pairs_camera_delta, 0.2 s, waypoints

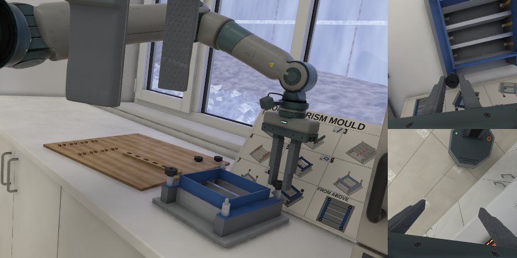R -32 -35 230, -13 97 19, 21 -16 96, 128. L 211 131 847, -12 97 19, -62 -22 75, 31. Base. Camera 361, 13 -97 -19

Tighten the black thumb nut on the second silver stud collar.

R: position x=+0 y=+0 z=+0 rotation rx=+0.0 ry=+0.0 rz=-0.1 | L: position x=-1 y=+0 z=+0 rotation rx=-4.3 ry=+35.5 rz=+7.2 grip=-30 | base forward=+0 left=+0 turn_left=+0.0
